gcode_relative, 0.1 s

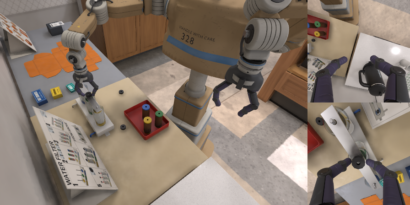R 448 -422 176, 0 0 -100, 63 -78 0, 33, tips 0 -25 146, 0 25 146. L 406 237 462, 0 0 -100, -1 100 0, 54, tips 0 35 146, 0 -35 147. Base. Camera 871 255 888, -59 -37 -72, -56 82 4

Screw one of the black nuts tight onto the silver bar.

T1 G91 G1 X0.0 Y0.0 Z0.0 A0.0 B0.0 C0.0 S36.1
T2 G91 G1 X-0.3 Y-0.1 Z0.2 A0.0 B0.0 C0.0 S53.7
